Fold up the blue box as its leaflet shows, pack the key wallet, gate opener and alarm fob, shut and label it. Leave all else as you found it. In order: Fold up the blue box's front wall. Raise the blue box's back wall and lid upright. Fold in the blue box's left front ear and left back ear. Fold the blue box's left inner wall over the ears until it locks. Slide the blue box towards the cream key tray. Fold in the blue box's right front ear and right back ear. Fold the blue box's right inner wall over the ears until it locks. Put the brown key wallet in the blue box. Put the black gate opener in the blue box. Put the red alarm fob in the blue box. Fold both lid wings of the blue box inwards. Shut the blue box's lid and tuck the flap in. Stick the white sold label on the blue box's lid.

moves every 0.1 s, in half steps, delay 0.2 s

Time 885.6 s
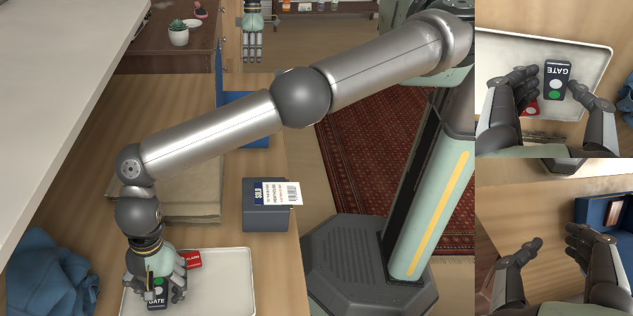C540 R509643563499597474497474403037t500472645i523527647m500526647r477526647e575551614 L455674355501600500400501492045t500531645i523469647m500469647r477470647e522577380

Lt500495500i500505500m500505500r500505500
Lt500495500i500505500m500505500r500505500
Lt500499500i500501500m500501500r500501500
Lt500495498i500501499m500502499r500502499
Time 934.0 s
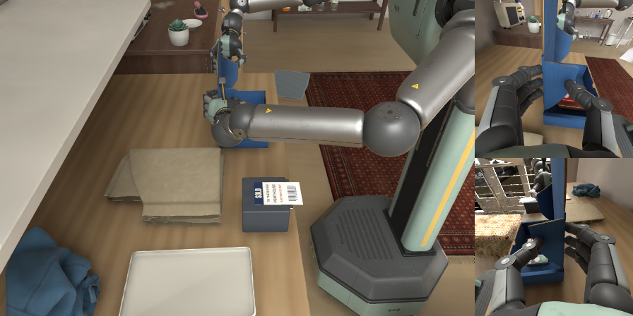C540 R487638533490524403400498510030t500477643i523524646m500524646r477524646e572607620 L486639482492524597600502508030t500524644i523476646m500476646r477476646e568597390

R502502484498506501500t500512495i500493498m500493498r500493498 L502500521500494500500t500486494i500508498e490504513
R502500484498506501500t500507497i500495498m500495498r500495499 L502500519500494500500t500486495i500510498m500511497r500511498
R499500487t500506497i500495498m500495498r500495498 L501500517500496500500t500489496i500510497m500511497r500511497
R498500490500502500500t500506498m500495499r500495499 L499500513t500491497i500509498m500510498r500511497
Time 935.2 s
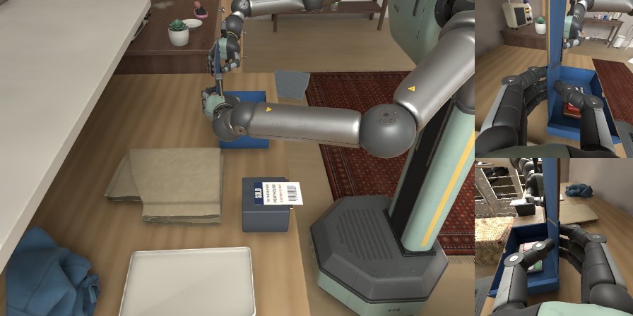C540 R483639529484525404401499516000t500493639i523511644m500511644r477511644e572610618 L483639486487525596599501513000t500507640i523489645m500489645r477489645e567598391

Ri500489496m500490496
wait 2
R515502494498498512500 L514502512500500511500
R524504494499498522500 L524504510500500522500
R529506496500500526500 L529504507500500526500
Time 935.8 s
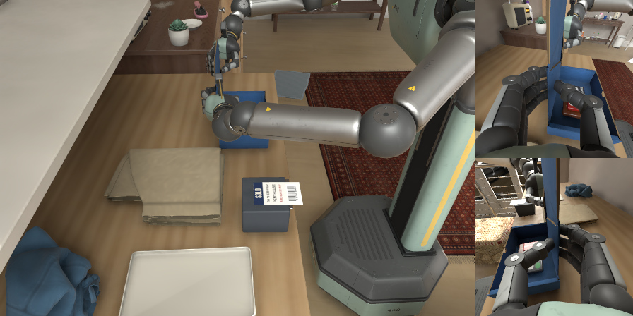C540 R483638529484524404401498516000t500493640i523511645m500511645r477511644e572609618 L483639486486524596599502514000t500507640i523489645m500489645r477489645e567598391

R528506499500500526500 L527506508500502526500
R526508500500498526500 L525508507500502526500
R524510501500498526500 L525508507500500526500t500488495i500512495m500512495r500511495
R526512500500500526500 L527510506500500526500
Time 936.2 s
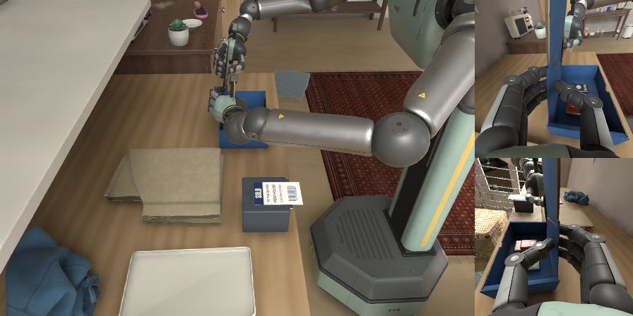C540 R489639529479521404404476515000t500493640i523511645m500510645r477510644e580613622 L488640486482521596596523513000t500507640i523489645m500489645r477489645e574601387

R524512501500500526500 L524512505500502526500
R523514499500498526500 L524514505500502526500
R523516499500498526500 L525514507498500527500
R523516499500500526500 L525516507498500527500
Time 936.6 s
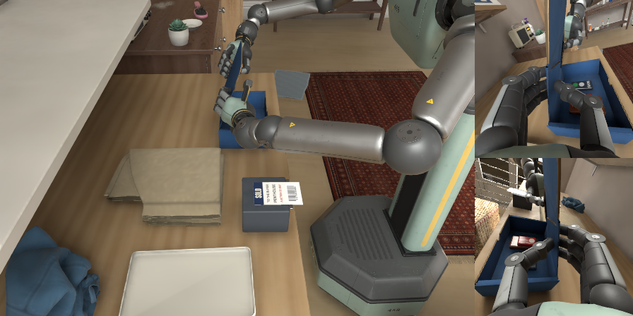C540 R492640529476517404410460515000t500493640i523511645m500510645r477510644e585614625 L492641486479517596591539513000t500507641i523489645m500489645r477489645e577603384

R523518499500500526500 L524516505500500526500e503510503
R522518500500500526500t500512495i500488496m500489496r500490497 L522518506500500526500
R520520500500500526500 L520518507500502526500
R520520500500498526500 L520520507499502524500
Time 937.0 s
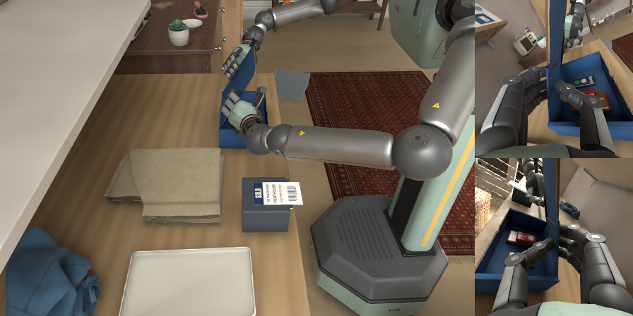C540 R497643529473512404419444515000t500493640i523511645m500510645r477510644e590616626 L496643486475512596581556514000t500507641i523489645m500489645r477489645e581604382

R519522498500498526500 L520520507500500526500
R519522498500500526500 L520520507500500526500
R517520499501500523500 L518520507499500524500
R512514497500500515500 L512514508498500516500t500489495i500513494r500512494
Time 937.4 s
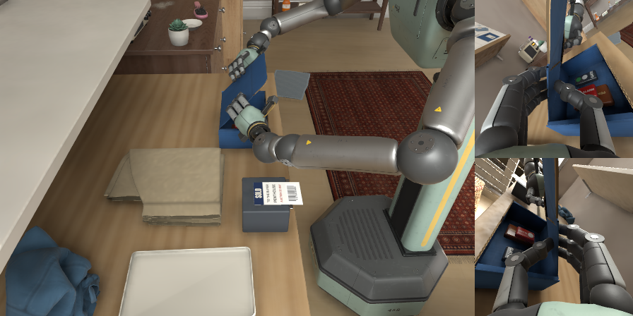C540 R500646529472507404431429515000t500493641i523510645m500510645r477510645e594617627 L500646486474507596569571514000t500507641i523489645m500489645r477489645e584606382

R506508498
Rt500513494r500489495
hold
Rt500510496i500491497m500492497r500492497
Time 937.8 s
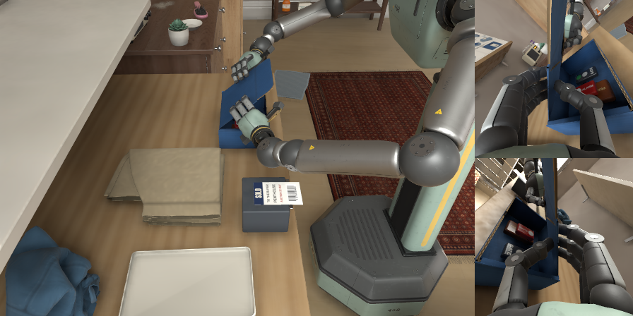C540 R502647529471505404438423515000t500492641i523510646m500510645r477510645e596618627 L501648486473505596562577514000t500507641i523490645m500489645r477489645e585608382

R503504501t500503499i500497499m500497499r500497499
Rt500499500i500501500m500501500r500501500
R503506503 L503502507
R503504507t500501500i500499500m500499500r500499500 Lt500489496r500513494
R504504524t500501500i500499500m500499500r500499500
R505502542t500499500i500500499m500500499r500500499
R505500552t500495500i500504499m500504499r500504499
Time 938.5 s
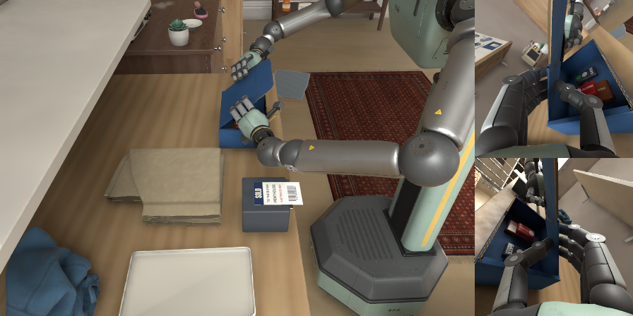C540 R502648530471505404438423515004t500491641i523512646m500512646r477512646e596618628 L501648486473505596562577513001t500508641i523490645m500489645r477489645e585608382

R505498557t500497500i500502499m500501499r500502499
R503492564t500494501i500505500m500504500r500505500
R501484569502500499500t500494502i500503501m500503501r500503501
R504470546511502495500t500490502i500506501m500507501r500506501
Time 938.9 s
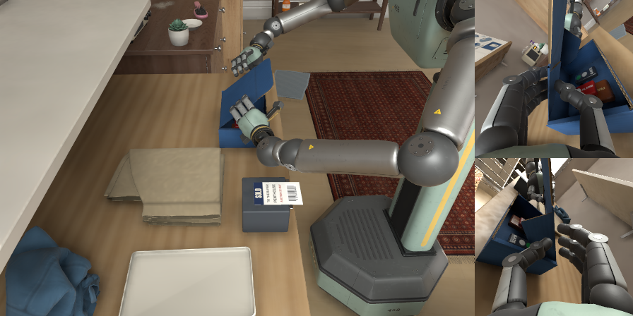C540 R502647543471505404438423515010t500487642i523515645m500515645r477515645e599614632 L501648486473505596562577513001t500508641i523490645m500489645r477489645e585608382

R509456516521502493500t500493502i500503501m500504501r500503501e488454523
R512448493529504492500t500492502i500506501m500506501r500506501e483452520
R512446482533506490500t500491501i500508500m500507500r500508500
R513442479533506490500i500507500m500507500r500507500
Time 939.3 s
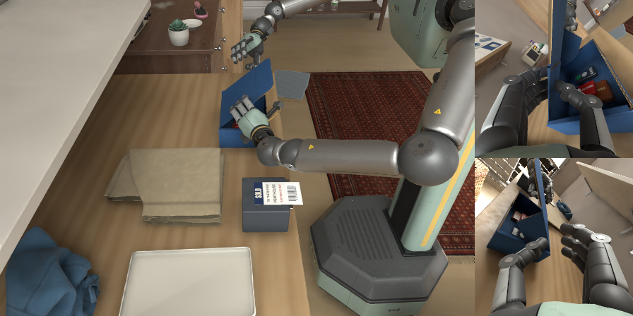C540 R503638547470520407435425505024t500479644i523520647m500520646r477520646e601602639 L501648486473505596562577513001t500508641i523490645m500489645r477489645e585608382

R511442480535504490500t500498500i500501500m500501500r500501500
R511444480534504488500t500497500i500502500m500502500r500502500
R511446476532506489500t500497500i500502500m500502500r500502500
R512460462529508492500
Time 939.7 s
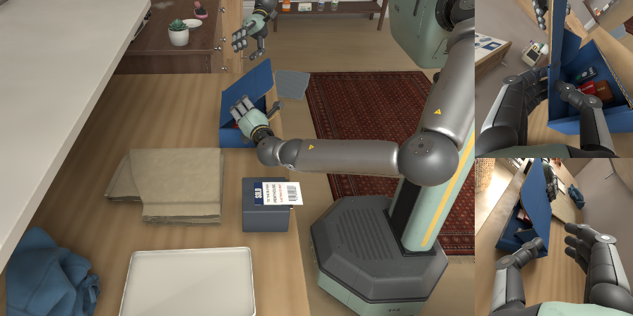C540 R505627543470543415429430490034t500473645i523525647m500525646r477525646e599595642 L501648486473505596562577513001t500508641i523490645m500489645r477489645e585608382

R510472448527510493500
R509486433525512492500
R508498423521514493500
R509502418521514493500 Lt500490496i500513494
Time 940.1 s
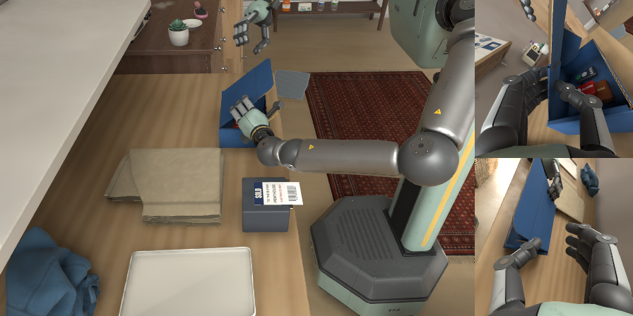C540 R507620531468564430423440480039t500470645i523527647m500527646r477527646e583593635 L501648486473505596562577513001t500508641i523490645m500489645r477489645e585608382

R508502423519514494500e386490405
R506500452512510497500e421484432
hold
R504502505 L503502503
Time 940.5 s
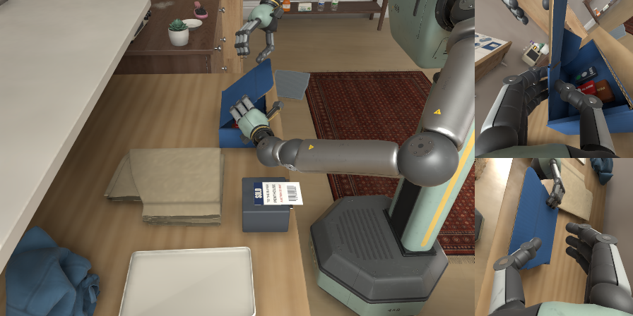C540 R508620515464574443419445480040t500470645i523527647m500527646r477528646e566591622 L501648486473505596562577513001t500508642i523490645m500490645r477489645e585608382

hold
R504502498
R513508479504504498500e460486463
R523514462508508499500e444466450 L503502501501500497500
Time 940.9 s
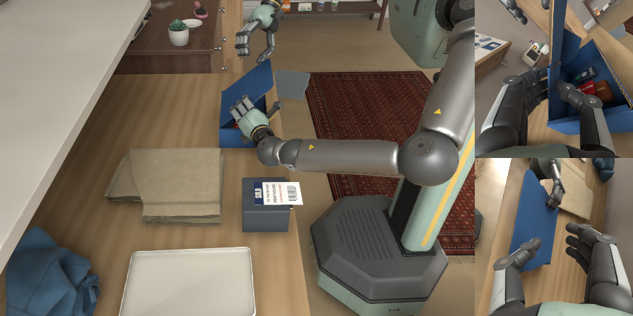C540 R508620515464574443419445480040t500470645i523527647m500527646r477528646e565591621 L501648486473505596562577513001t500508642i523490645m500490645r477489645e585608382

R526518459509508501500e444468446 L503502501501500493500
R527522467509508501500e450476443 L503502501499500487500
R526528485508508499500e461480456 L503502501499500483500
R525532498506506498500e474492463 L502502504499500483500r500515492
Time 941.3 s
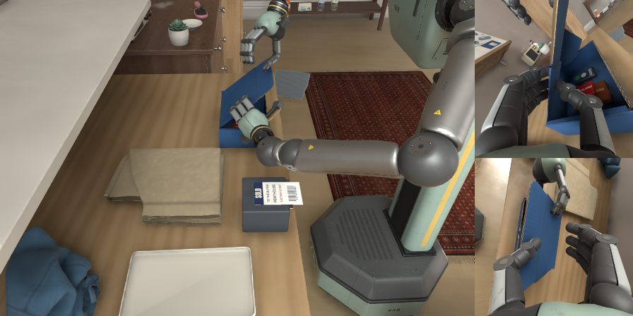C540 R512623507462577449417447481040t500470645i523528647m500527646r477528646e559586617 L501648486474506596565575513001t500508642i523491645m500490645r477489645e585608382

R520538502506504498500e479508470 L501500502499498483500i500509495
R512544502505504496500t500498501 L499498503499498483500i500506497r500517492
R505544502505504496500 Lt500486494i500503498m500509496
R501546502t500495502 L500494504500500496500i500501500r500519491
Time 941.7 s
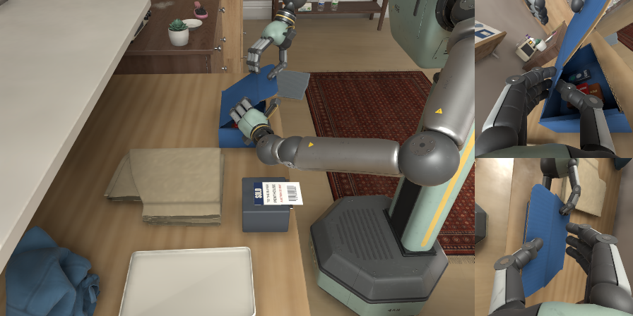C540 R516631506461581455415450482035t500474644i523528647m500527646r477528646e556584613 L502649486475510596575565513002t500511643i523497642m500492645r477486646e585607381

R495544504502502499500t500492502 L502494506501500497500i500501500m500506497
R487538505t500490503
R482534503t500489503
R482532503t500489503
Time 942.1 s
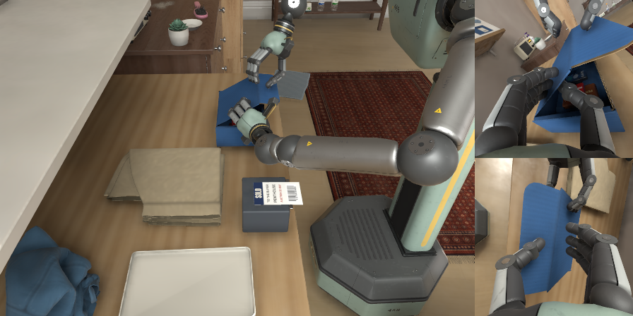C540 R515638506462582458415451483035t500475643i523528647m500527646r477528646e556587612 L501649486475510596575565513002t500512644i523498641m500492645r477485647e584607382

R488524503
Rt500493502 Lt500482492i500503499m500506498
hold
Rt500500499i500499500
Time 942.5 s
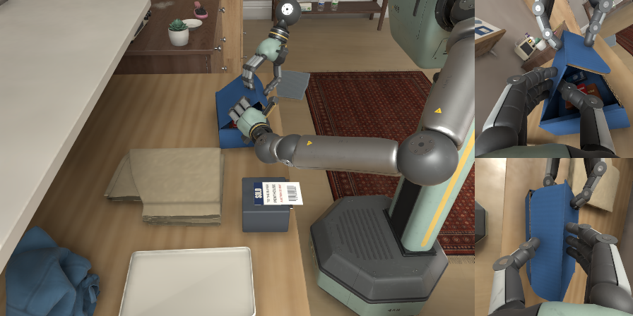C540 R512642506462582458415451483044t500466646i523528647m500527646r477528646e557589612 L501648486475510596575565513002t500512644i523497642m500492644r477488645e584607381

R502502504t500508498i500497500m500498500r500497500 Lt500487494m500505498r500513494
R507498506499496503500t500509498 L504502500t500495498i500501499m500502499r500505498
R510492509500492504500t500509498 L504502498t500501500i500500499m500500499r500501500
R513488510500492504500i500498499m500497499 L504502498i500499500m500499500r500499500
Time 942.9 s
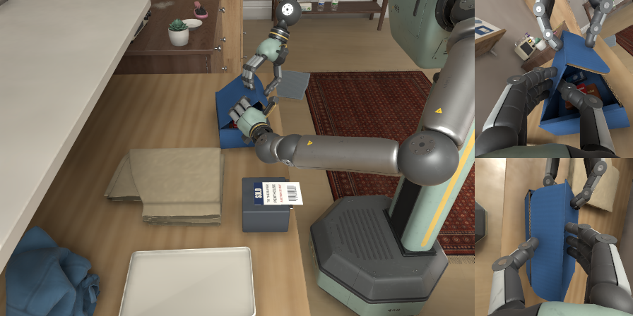C540 R513642506461582457415450482043t500468645i523526647m500527646r477529647e557589613 L501648486475510596575564513002t500512644i523497643m500492645r477487645e585607381

R512486508498492505500t500506498i500497499m500497499r500496499 L504502494i500501500m500501500r500501500
R510486509499492507500t500505499m500497499 L505502476i500500501m500501500r500501499
R510488509501492506500i500498500 L507500460t500500499i500499499m500499499r500500499
R509494507499494503500t500501500i500502500m500501500r500499500 L509500449t500504499i500495499m500495499r500496499
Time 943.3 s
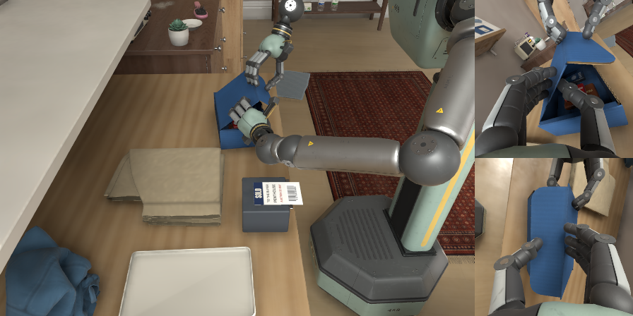C540 R515639507461580455418448478034t500473644i523524646m500525646r477526646e559589615 L502648485475510596576564513006t500514645i523496643m500490645r477485646e585607381

Rt500495502i500504501m500503501r500503501 L508498447t500501499i500495501m500496500r500499500
R502502504500500500500t500493502i500505501m500504501 L505490441t500505500i500492502m500494501r500496500
Rt500492502 L504486438497502503500i500492503m500495502r500496501
L494494459491508508500t500507501i500489503m500492502r500493501
